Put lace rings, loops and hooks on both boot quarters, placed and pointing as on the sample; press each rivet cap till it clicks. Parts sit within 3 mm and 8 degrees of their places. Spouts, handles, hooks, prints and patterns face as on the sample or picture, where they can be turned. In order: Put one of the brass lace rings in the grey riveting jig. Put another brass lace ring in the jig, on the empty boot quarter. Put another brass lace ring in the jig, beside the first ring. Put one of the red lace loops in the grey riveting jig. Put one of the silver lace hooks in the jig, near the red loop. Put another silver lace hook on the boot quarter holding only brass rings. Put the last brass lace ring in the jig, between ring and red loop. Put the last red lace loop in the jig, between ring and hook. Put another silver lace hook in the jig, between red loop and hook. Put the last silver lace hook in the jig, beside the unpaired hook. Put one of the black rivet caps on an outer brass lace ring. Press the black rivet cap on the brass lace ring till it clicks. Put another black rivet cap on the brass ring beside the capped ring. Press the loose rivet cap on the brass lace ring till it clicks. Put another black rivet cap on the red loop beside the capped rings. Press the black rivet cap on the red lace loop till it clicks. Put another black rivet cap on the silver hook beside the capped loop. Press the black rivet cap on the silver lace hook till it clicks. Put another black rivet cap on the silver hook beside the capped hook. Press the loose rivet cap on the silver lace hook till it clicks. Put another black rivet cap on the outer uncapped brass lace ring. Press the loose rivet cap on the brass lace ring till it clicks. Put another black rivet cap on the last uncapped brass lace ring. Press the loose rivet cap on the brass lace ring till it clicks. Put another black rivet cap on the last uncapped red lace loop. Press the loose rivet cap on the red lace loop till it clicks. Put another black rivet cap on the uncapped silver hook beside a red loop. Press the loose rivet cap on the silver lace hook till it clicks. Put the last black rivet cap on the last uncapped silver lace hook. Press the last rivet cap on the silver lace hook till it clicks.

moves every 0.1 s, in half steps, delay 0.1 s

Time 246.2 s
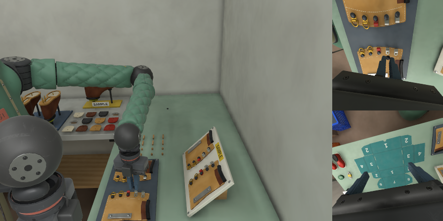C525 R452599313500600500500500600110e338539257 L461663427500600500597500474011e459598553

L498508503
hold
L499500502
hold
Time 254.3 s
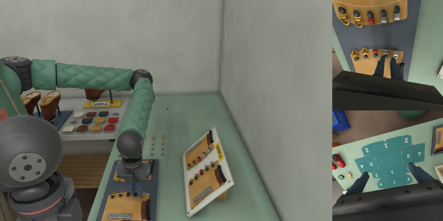C525 R452599313500600500500500600110e338539257 L463669427500600500597500474017e458602552

L502506501
L499510502
L497514501e502504489
L496520502
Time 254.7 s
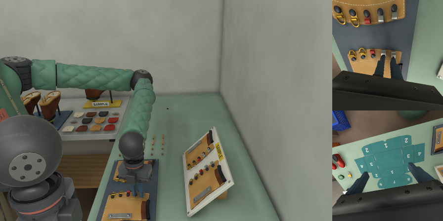C525 R452598313500600500500500600110e338539257 L464670426500600500597500474017e458603552

L498526503
L498532503500500500500
hold
hold
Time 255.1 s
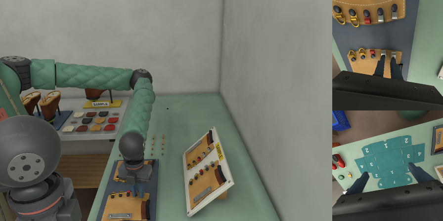C525 R452598313500600500500500600110e339538257 L464671426500600500597500474017e459602552

L498514503
L498498503
L498482503
L498466506
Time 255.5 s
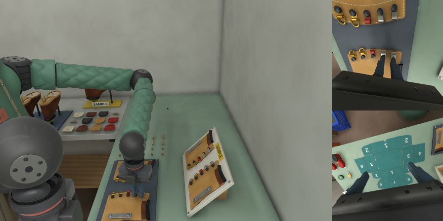C525 R452599313500600500500500600110e339538257 L464671427499600500597501474017e459602552

L497458527
L502458553499498497500
L509468584500496500500
L510482604500496500500e463482588
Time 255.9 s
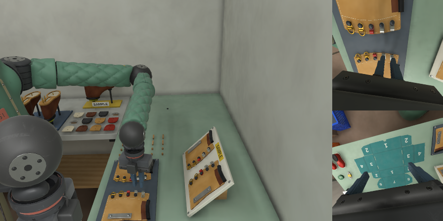C525 R452598313500600500500500600110e338539257 L464663434501600500597499475017e457598558

L514492620500496500500e451484599
L517496631500494500500e439486611
L516496636500494500500e432488608
L515498637500494500500e425486607
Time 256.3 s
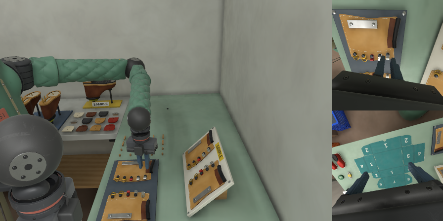C525 R452598313500600500500500600110e338539257 L468662459500600500598500479017e447594579

L514498634500496500500e423484600
L514498634502494501500
L515498637502494501500
L514498634500494500500
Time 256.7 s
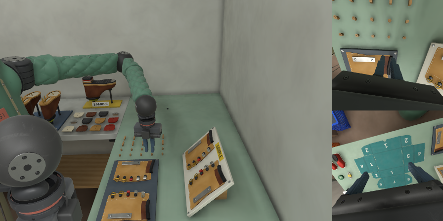C525 R452598313500600500500500600110e338539257 L472661487500600500598500483017e430591602

L515500637e414486573
L516498636500496500500e416484565
L515498633501494498500e419484557
L515498637503494499500e420488551
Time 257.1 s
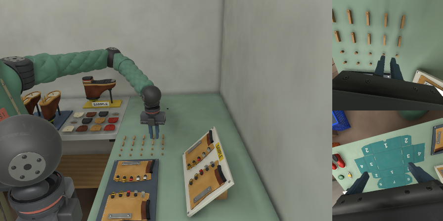C525 R452598313500600500500500600110e338539257 L476661515500600499599500486017e411587619

L514498634502494501500e425490545
L515498633500494500500e428486540
L515498633500494500500
L514498634500494500500
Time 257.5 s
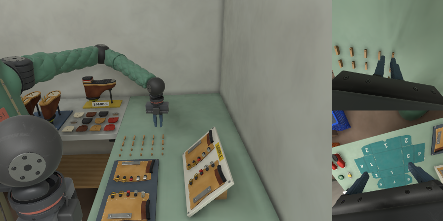C525 R452598313500600500500500600110e338539257 L479661543500600500600500490017e393584630

L513498636
L515498637501496498500
L516498636501494498500
L516498636501494498500e464490513
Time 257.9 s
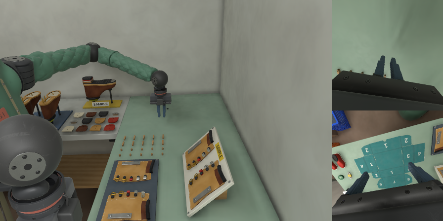C525 R452598313500600500500500600110e338539257 L483661571500600500600500494017e379583636

L514498634500494500500e470490510
L515496633500494500500e480494506
L513500629502494501500
L513504615503496499500
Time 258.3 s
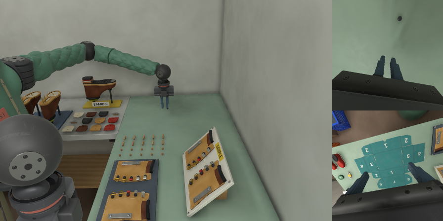C525 R452598313500600500500500600110e338539257 L487661599500600499600500498017e370581639

L510510601
L509516584501498498500
L506524558
L503530537
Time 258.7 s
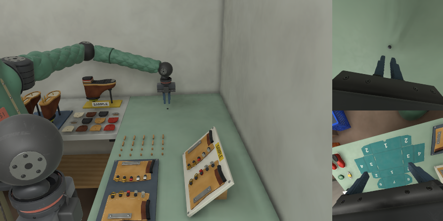C525 R452598313500600500500500600110e339539257 L489665619500600500600500500017e367581640

L501526517
L500516504
L498508499
L497504498
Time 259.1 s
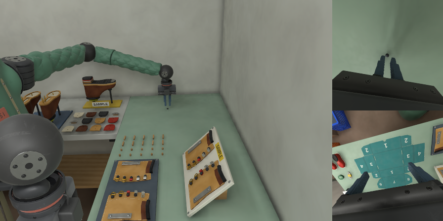C525 R452598313500600500500500600110e339539257 L490670623500600500600500500017e368582639

hold
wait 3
L499496497
L500496496
hold
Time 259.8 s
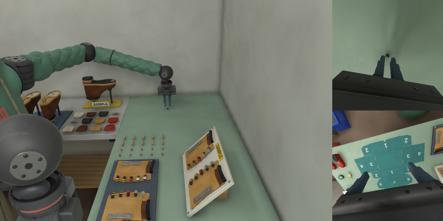C525 R452598313500600500500500600110e339539257 L490671622500600500600500500017e368583639

hold
L498496499
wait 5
L497504498
L495512497
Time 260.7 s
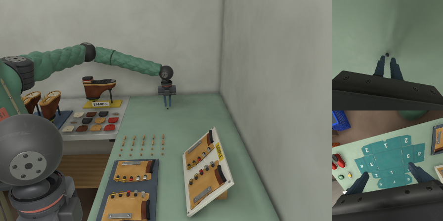C525 R452598313500600500500500600110e339539257 L490671622500600500600500500017e369583639

L495518497
L497516498
L498512499
L498508499
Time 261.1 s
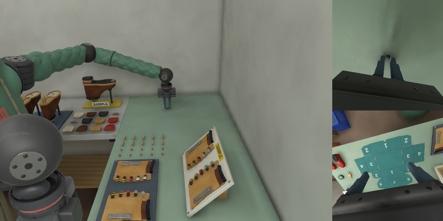C525 R452598313500600500500500600110e339539257 L490675622500600500600500500017e369584639

hold
hold
hold
L498496499500498500484
Le514496497
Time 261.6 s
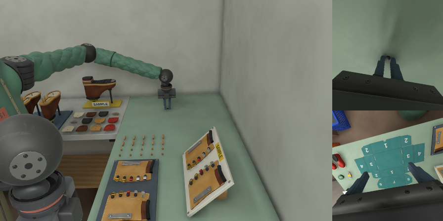C525 R452598313500600500500500600110e339539257 L490676622500600500600500500017e369584639

L498496499500500500500
hold
L497490501
L498474499
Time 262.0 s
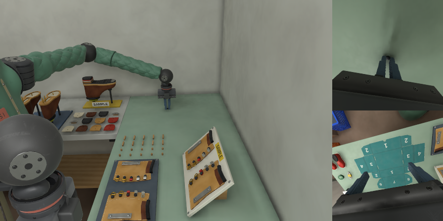C525 R452598313500600500500500600110e339539257 L490676622500600500600500501011e369583639

L498456489
L495444473
L493444448
L490452418
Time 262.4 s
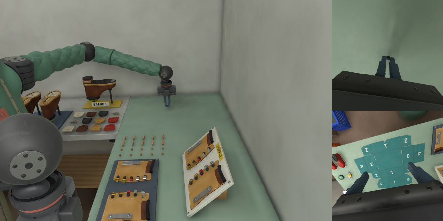C525 R452598313500600500500500600110e338539257 L489668619500600500600500500011e368582640

L488466391
L487480374e531502491
L486492368e537500490
L486496366e546502487
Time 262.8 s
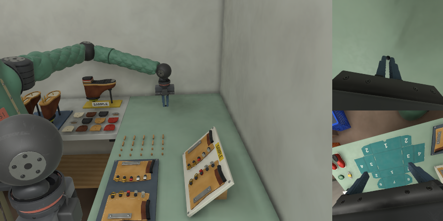C525 R452598313500600500500500600110e339539257 L487661599500600501600500501011e370581639

L485498363
L485498367
L484498364
L485498367e569512473
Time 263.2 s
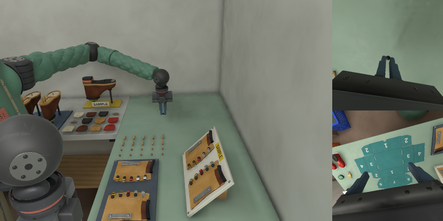C525 R452598313500600500500500600110e339539257 L484661571500600501600500501011e378582636

L485498367e578508466
L484498364e584512461
L483498369e584518456
L486498366e590514451
